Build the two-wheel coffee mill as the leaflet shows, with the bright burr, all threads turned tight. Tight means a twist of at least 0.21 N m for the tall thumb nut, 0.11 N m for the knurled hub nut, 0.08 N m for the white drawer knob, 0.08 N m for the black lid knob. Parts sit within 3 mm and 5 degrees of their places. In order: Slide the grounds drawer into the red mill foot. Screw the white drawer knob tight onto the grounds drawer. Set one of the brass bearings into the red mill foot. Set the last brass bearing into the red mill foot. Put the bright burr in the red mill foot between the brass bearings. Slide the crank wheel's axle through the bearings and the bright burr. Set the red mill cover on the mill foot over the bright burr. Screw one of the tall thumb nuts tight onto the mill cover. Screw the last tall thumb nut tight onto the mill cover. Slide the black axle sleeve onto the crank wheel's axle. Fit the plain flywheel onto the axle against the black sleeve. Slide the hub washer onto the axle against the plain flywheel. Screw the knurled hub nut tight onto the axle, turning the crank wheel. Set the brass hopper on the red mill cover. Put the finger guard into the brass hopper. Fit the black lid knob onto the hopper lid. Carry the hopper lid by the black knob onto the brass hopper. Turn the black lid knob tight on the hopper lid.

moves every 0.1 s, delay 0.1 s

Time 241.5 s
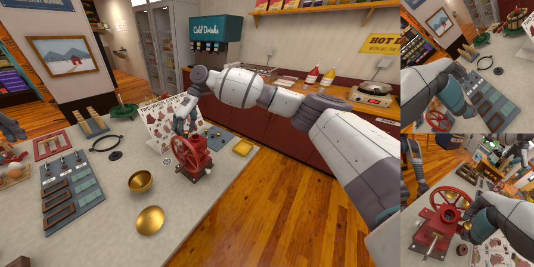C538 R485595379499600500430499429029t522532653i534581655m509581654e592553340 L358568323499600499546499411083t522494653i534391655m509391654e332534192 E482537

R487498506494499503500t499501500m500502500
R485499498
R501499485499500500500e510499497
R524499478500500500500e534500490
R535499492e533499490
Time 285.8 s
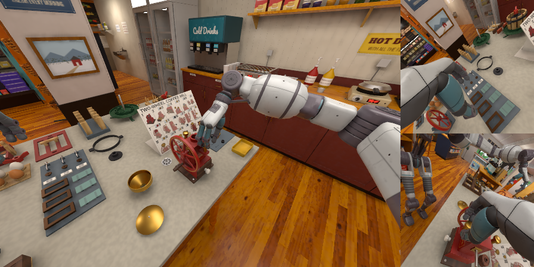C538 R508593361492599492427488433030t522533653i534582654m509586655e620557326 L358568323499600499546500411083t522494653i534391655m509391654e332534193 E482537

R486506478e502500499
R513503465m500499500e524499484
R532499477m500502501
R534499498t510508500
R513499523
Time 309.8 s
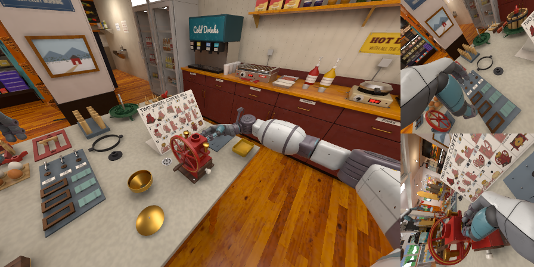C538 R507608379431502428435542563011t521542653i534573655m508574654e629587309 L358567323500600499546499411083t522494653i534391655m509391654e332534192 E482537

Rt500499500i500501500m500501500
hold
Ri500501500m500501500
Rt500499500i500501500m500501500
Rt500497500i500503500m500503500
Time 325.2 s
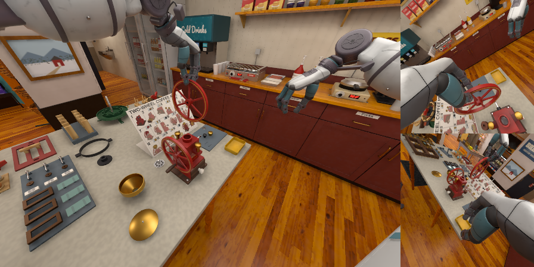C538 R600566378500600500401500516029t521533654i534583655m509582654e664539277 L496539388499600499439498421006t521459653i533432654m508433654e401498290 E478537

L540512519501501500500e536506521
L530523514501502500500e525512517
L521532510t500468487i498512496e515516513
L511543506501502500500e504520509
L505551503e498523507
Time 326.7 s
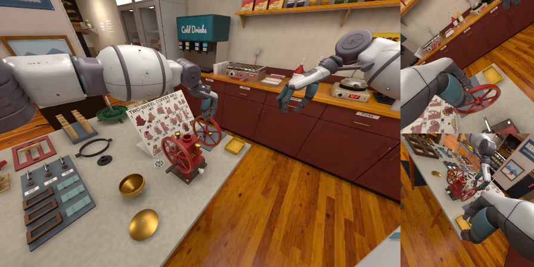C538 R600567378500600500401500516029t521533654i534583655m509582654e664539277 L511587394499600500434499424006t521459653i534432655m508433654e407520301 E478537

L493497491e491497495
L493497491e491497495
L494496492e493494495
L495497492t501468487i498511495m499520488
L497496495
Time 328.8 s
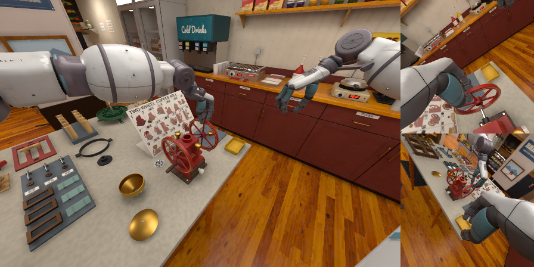C538 R600566378500600500401500516029t521533654i534583655m509582654e664539277 L507587388499600500434499424006t521459653i534432654m507433654e400518297 E478537

L498495497501502499500
L498495496501502499500
L499495496
L498496495
L497497495
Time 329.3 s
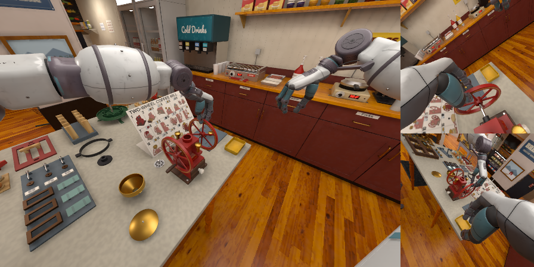C538 R600566378500600500401500516029t521533654i534583655m509582654e664539277 L506586387501600501432501427006t521459653i534432654m507433654e398519296 E478537

L496497495
L496497496
L497497495
L497497495
L497497495
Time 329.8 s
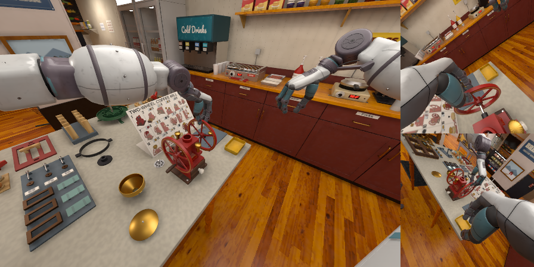C538 R600566378500600500401500516029t521533654i534583655m509582654e664539277 L504586385501600501432501426006t521459653i534432654m507433654e396518295 E478537

L496497495
L497497495
L496497495
L497497495e496494498
L496497495
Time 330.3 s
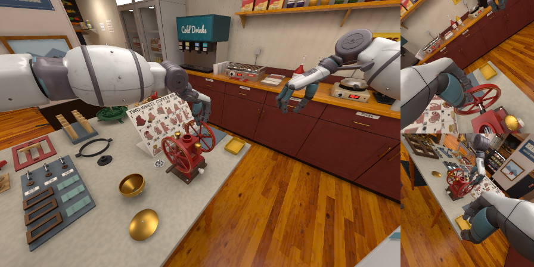C538 R600566378500600500401500516029t521533654i534583655m509582654e664539277 L502586383501600501432501426006t521459653i534432654m507433654e393518293 E478537

L497497495
L497497495
L497498496
L497498496
L497498496
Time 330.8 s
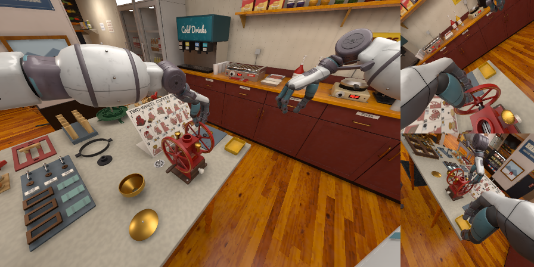C538 R600566378500600500401500516029t521533654i534583655m509582654e664539277 L500586381501600501432501426006t521459653i534432654m507433654e391517292 E478537

L497498496
L497498496
L497498495
L497498495
hold
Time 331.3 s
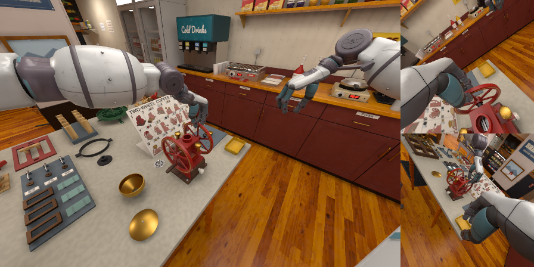C538 R600566378500600500401500516029t521533654i534583655m509582654e664539277 L499587379501600501432501426006t521459653i534432654m507433654e389517290 E478537

hold
hold
L500500499t500480493i498507497m500513493
Lt500497499i500501500m500502499
Lt500501500i500499500m500499500
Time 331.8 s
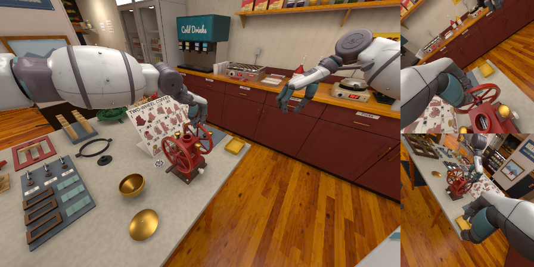C538 R600566378500600500401500516029t521533654i534583655m509582654e663539277 L499587379501600501432501427006t521459653i534432654m507433654e389517290 E478537

hold
Lt500500499i500499500m500499500
Lt500501500
Lt500504499i500496499m499497499
Lt500506500i500489500m500490499
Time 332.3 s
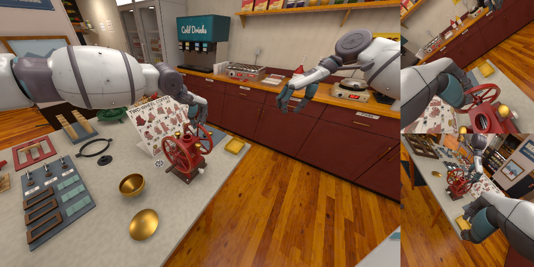C538 R600566378500600500401500516029t521533654i534583655m509582654e664539277 L499587379500600501432501426011t521461653i534429655m507430655e389517290 E478537

Lt501508500i500485500m501484499
Lt501505501i499488500m502486500
Lt501501500i499496500m502494500
Lt500499500i500501500m501500500
hold
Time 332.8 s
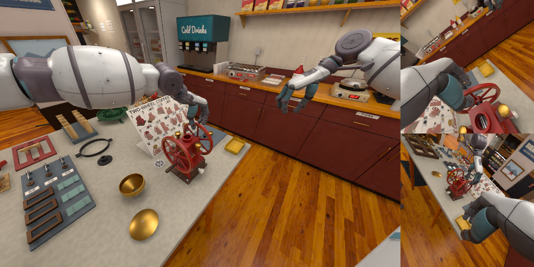C538 R600566378500600501401500516029t521533654i534583655m509582654e664539277 L498587379500600501432501426033t521468653i533415654m509415654e389517290 E478537

L500500501
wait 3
Rt500499500i499502500m500499500
Rt500489502i498513503m499490493
Rt500473502i495528502m498474471
Rt500460500i491538499m499473452
Rt501467498i492532496m500484451
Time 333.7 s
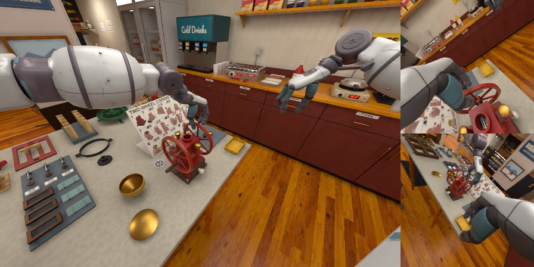C538 R600566378500600501401500516046t521516656i531603658m507563636e664539277 L498587379500600501432501426031t521468653i534417655m509416654e389517291 E478537

Rt500478496i492519495m501497468
Ri496508497
Rm501501495
hold
Rm500500499
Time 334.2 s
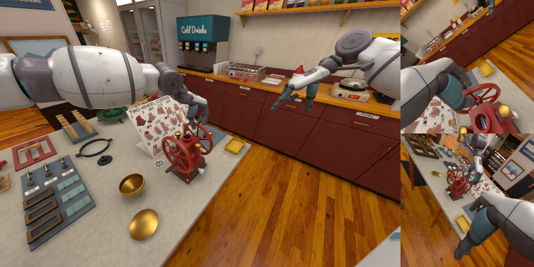C538 R600566378500600501401500516085t521487652i522630653m509555593e664539277 L498587379500600501432501426031t521468653i534417655m509416654e389517291 E478537

Rt500499500
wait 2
R495504505500502500500t500503501i499491502 L500493500
R488509511500505500500t500507502i499487502 L499485500t500502500i500498500m500498500e499492498
R476517521500510500500t500510501i500485501 L493476498t500506500i500494500m500495500e494488492
R466524530500513500500t500511500i500488500 L483473494t500509500i500491500m500491500e488486487
R458530536500516500500t500511500i500490500 L463479485t500511500i500489500m500490500e472492476
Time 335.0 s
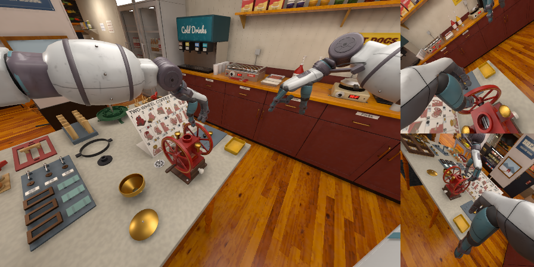C538 R594571384500600500403500525069t521495654i521614655m508555593e661542283 L497580378500600502432501427038t521471653i534413655m509413654e387514288 E478537

R454530539501517500500t500510500i500490498 L445488479t500511500i500489500m500489500e457499464
R453531539501518500500t500510500i501489492 L433496474t500512500i500489500m500489500e451504457
R453531539501518500500t500510499i502489487 L431496472t500512500i500489500m500489500e452508454
R454532539501518500500t501510493i503491483 L432496472t500512500i500489500m500489500e455509452
R455534540501518500500t502511486i503491488 L434497472t500511500i500489500m500489501e458512451
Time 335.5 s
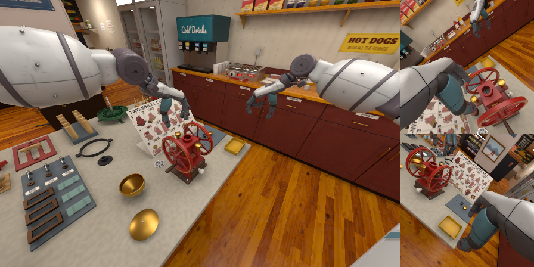C538 R573586404500600499415500552044t521511653i523596644m508555593e651552300 L469575368501600502432502426072t521488653i534396655m509396654e365515268 E478537

R455531541502518500500t502510483i501497494 L434495474t500511500i500489500m500489500e463508450
R455532540502517499500t501507487i500496499 L433497474t500511500i500489500m500489500e466509449
R454532539502517499500t500505493i500497500 L432498473t500512500i500489500m500489500e470511450
R454530540502518500500t500504497 L432495473499500501500t500511499i499493500m500488500e473512450
R454533540501518500500 L433497473t501509498i499491499m500490500e476514451
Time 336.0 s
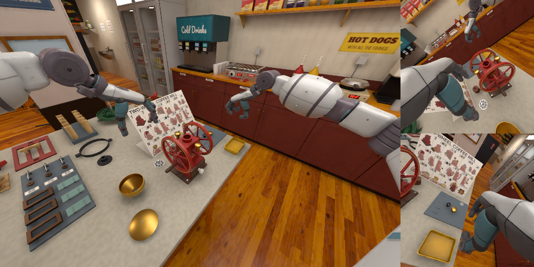C538 R553600422500600499432501573028t524523635i525589635m508555593e638560314 L439573356501600502432502427105t521505653i534379655m509380654e350519247 E478537

R455532540501518500500t500503499 L434496473e479512450
R455532540502518499500 L433496473m500497500e483511453
R455533540502518499500t500501500i500499500 L433498473i500499500e486511456
R454532540502518499500t500502500i500500499 L433496473e488512457
R455530540502518500500i500501500 L433496474e491509460
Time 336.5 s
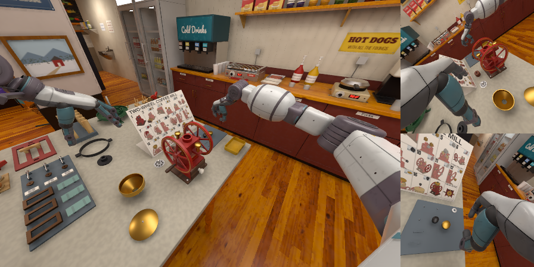C538 R529618444500600499460501592023t524527633i525587635m508555593e609571333 L402571342500600501432501427119t522513652i533371654m509370655e338526218 E478537

R459530535501516499500i500501500 L433497473e493508462
R466524530502513499500 L433496473499500501500e494509466
R476516522502509499500 L434495473e496508469
R486510514502506500500 L435497473e498506473
R494504507501504500500 L441496476e498505478
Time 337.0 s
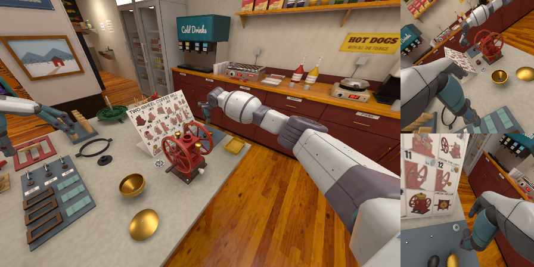C538 R513630460501600499481501598022t524529633i525588635m508555593e586575342 L369569330500600501432501427119t522513652i533372654m509370655e335531200 E478537

L449496479499500501500e500503483
L464497486
L477498492
L490500497
hold
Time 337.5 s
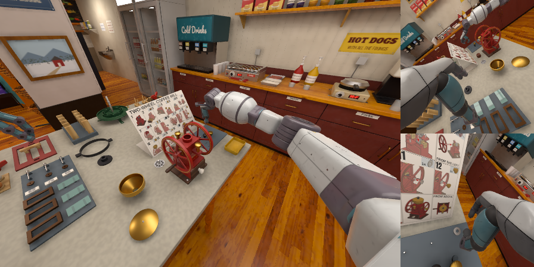C538 R512630461501600500484500599022t524529633i525588635m508555593e585575342 L349568322500600500432500427119t522514652i533372654m509370655e335532195 E478537

hold
hold
hold
R499500500
hold
R499501501
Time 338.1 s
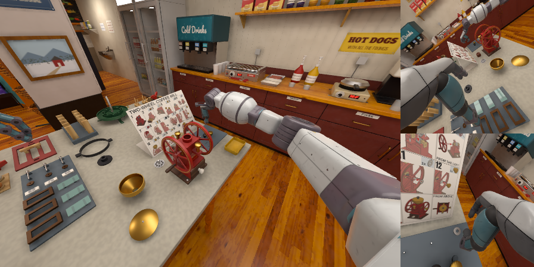C538 R512630461501600500484500599022t524529633i525588635m508555593e585575342 L349568322499600500432499427119t522514652i533372654m509370655e335532195 E478537

hold
hold
hold
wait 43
R500500500500502500500
R500501500500505500500
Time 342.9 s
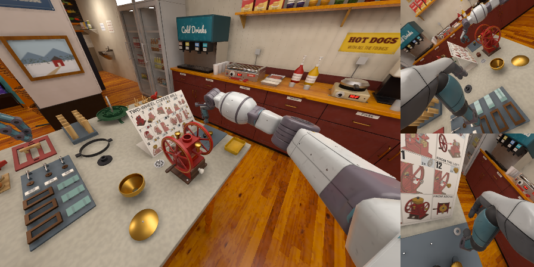C538 R511630461501600500484500599022t524529633i525588635m508555593e584575342 L349568322499600500432499427119t522514652i533372654m509370655e335532195 E478537

R499503499500509500500
R500504498500513500500
R500505498500516499500
R501505499500518499500
R500506499500519499500
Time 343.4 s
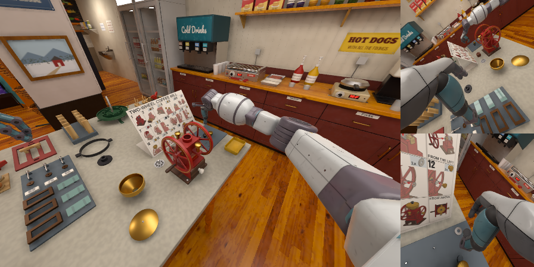C538 R511632460500600500504500600022t524529633i525588635m508555593e581577343 L349568322499600500432499427119t522514652i533372654m509370655e335532195 E478537

R500506498500519499500
R499507498500517499500
R500510499500514499500
R500515499500509500500
R501520499500505500500
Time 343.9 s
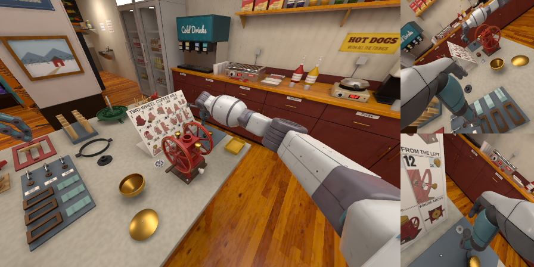C538 R511635460501600500531500595022t524529633i525588635m508555593e576578343 L349568322499600500432499427119t522514652i533372654m509370655e335532195 E478537

R500521499
R499519500
R500513500
R500508500e500500500
hold
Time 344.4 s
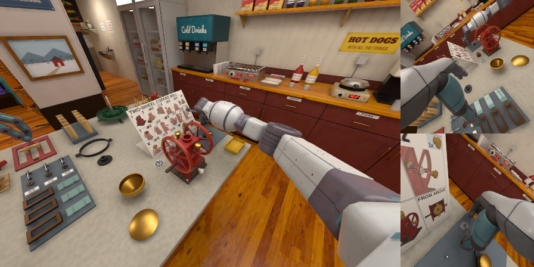C538 R511644459501600500535500594022t524529633i525588635m508555593e573582342 L349568322499600500432499427119t522514652i533372654m509370655e335532195 E478537

hold
hold
R500500500
hold
hold
hold
R501500500
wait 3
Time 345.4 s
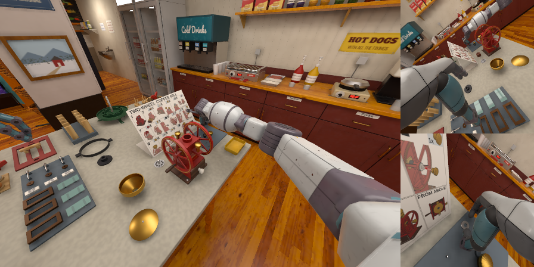C538 R512645459501600500535500594022t524529633i525588635m508555593e574582343 L349568322499600500432499427119t522514652i533372654m509370655e335532195 E478537

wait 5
R500502500
R500504500
R500506500
R500505500
R500505500
R500505500
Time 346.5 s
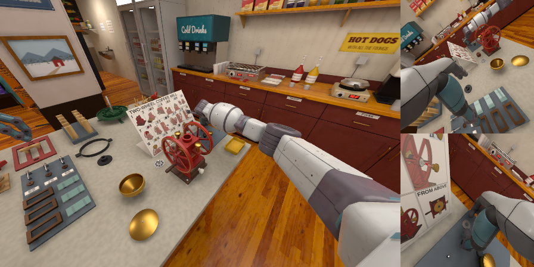C538 R512647459501600500535500594022t524529633i525588635m508555593e573583342 L349568322499600500432499427119t522514652i533372654m509370655e335532195 E478537

R500506500
R500505500
hold
R500500500i500500501
hold
